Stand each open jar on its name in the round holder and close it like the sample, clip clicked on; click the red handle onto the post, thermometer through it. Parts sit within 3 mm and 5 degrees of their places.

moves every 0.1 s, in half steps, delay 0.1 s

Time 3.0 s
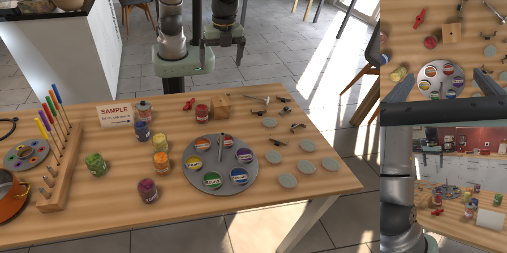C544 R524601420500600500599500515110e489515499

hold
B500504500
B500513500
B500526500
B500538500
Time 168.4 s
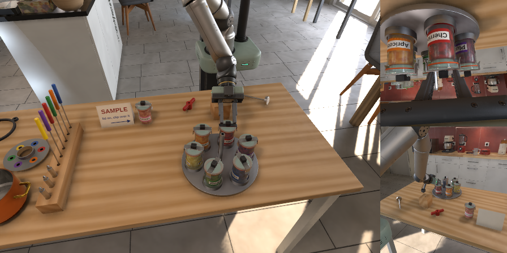C544 R531641393498550413600500497034e491543485

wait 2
R500488500502500499500
R499474503
R493464511508504500500
R487462519515506500512
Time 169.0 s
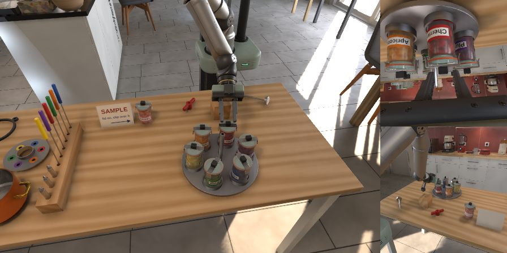C544 R531639394498550414600500497034e492540487

R480466536520508498500e556430554
R468478552527512498500e567430561
R461488564530514497500e571436562
R459494569530514497500e577446558
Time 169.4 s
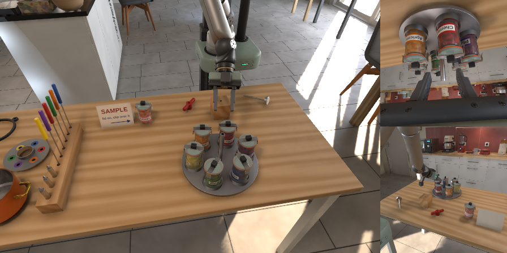C544 R526632401493563423600500491046e504526498

R463496562526512496500
R470500551524512497500
R471504547522510497500
R476502539516508497500
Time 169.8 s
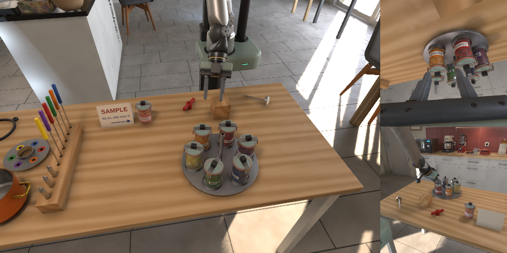C544 R518631415488578438598500481046e519516509

R480502529511506496500
R484504524511506496500
R486506523512506498500
R484506524512504498500e482500510
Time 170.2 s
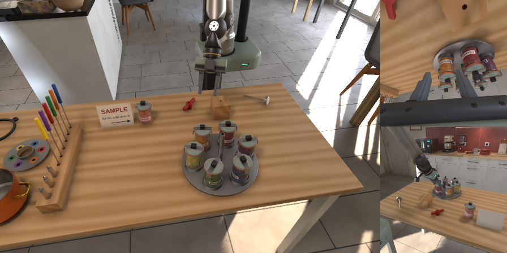C544 R514631422487583447597500476046e525514513

R488506523510504497500
R484512528513506496500
R474528544523510493500
R468542552529514491500
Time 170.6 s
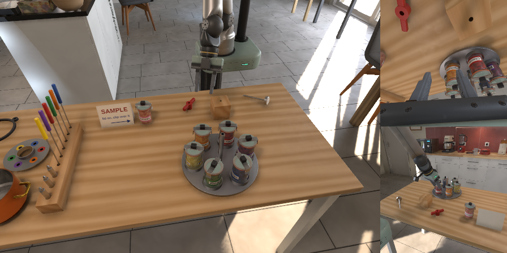C544 R510633427487588455596500472046e520514515

R468554554530516489500
R470564551532516488500
R469568549531514486500
R472564544527514487500
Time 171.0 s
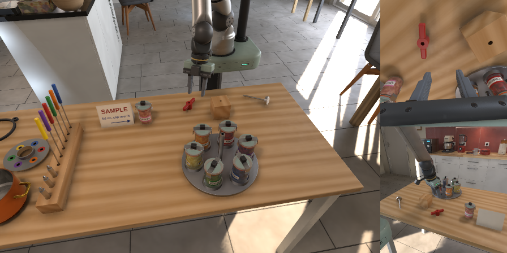C544 R503644439491597478592500461046e508518511

R475556541524512488500
R482544531519508492500
R488530521513506494500
R493518513507504496500
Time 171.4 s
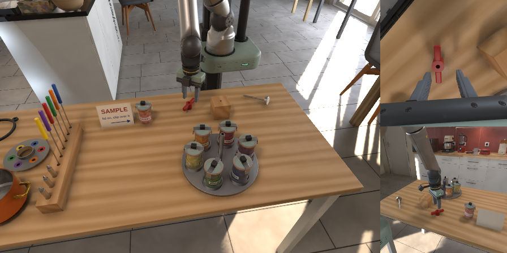C544 R498657448498600496588500453046e497526505

R495508506504502499500
R498502501502502499500
R500500500
hold
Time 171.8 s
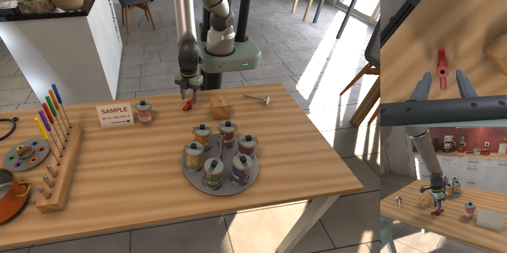C544 R497659449500600500587500451046e494528503

hold
R500500500500502500500
R499502503500504500500
R499514503500506500500
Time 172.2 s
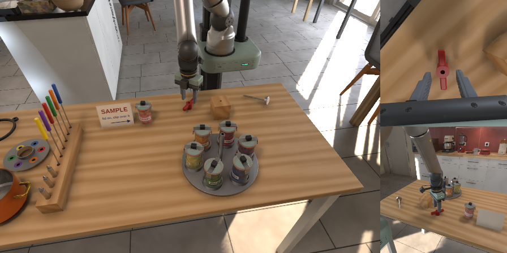C544 R497659449500600500587500450046e494528503

R498528501500506500500e488516483
R500542500e485524473
R500546500e490524468
R500532500e495516476
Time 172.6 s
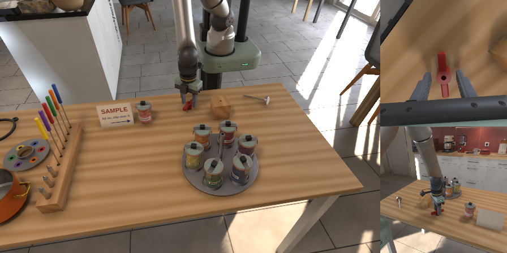C544 R497666450500600500585500447046e492531500

R500512500e500506492
Re499502498
R500500500
hold
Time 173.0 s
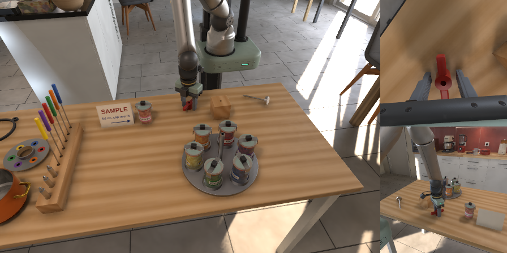C544 R497669450500600500585500447046e492533497

R500500500500500500470
R500500500
hold
hold
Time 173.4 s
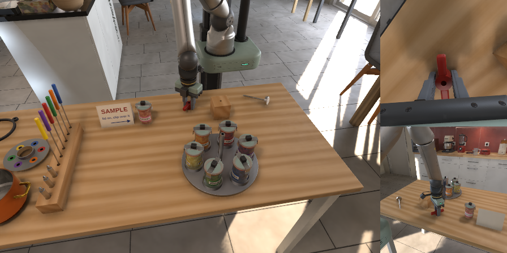C544 R497669450500600500585500447027e492533497

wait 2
R501486497
R503470491
R508450479500498500500
R511434467500496500500
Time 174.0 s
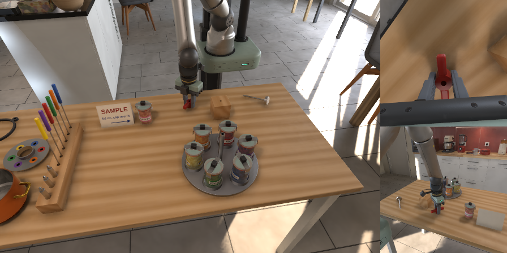C544 R497665448500600500585500448027e492532498

R514422456500496500500
R517416447500496500500
R520414442500494500500e516486512
R522414441500494500500e513490507
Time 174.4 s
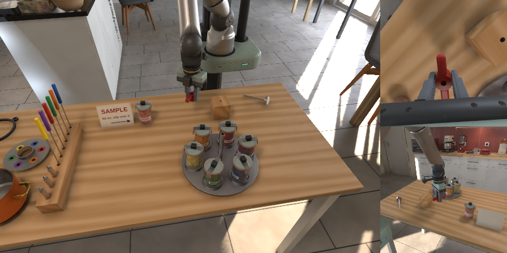C544 R501647438500600500587500451027e497526503

R521416439500496500500
R522422435500494500500
R525440425500494500500
R529460418500496500500
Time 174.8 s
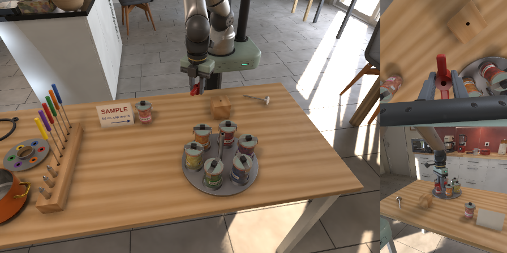C544 R506629424500600500589500455027e500525503

R530478409500494500500e497540436
R533488404500494500500e496550428
R534496400500496500500
R535502397498494501500
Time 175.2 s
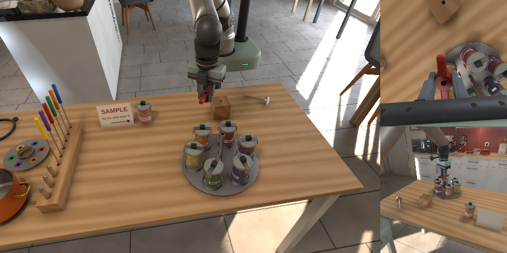C544 R513624403500600501591500458027e501533489

R534508401498494501500
R532514406498496501500
R527518418498496501500
R521520433498496501500
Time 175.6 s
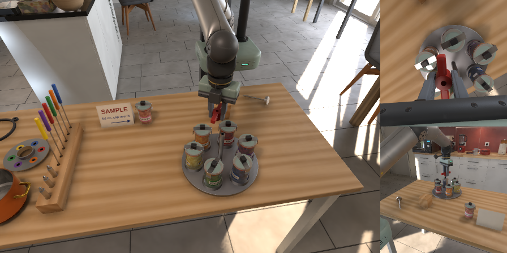C544 R520626382500600501592500462027e506547471

R514516452
R510512470500498500500
R506506486
R503502495
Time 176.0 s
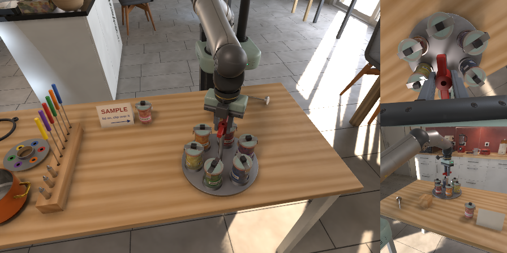C544 R523629373500600500593500463027e512558462

hold
hold
R499506498
R497514499e491508499
R500524500e489510499
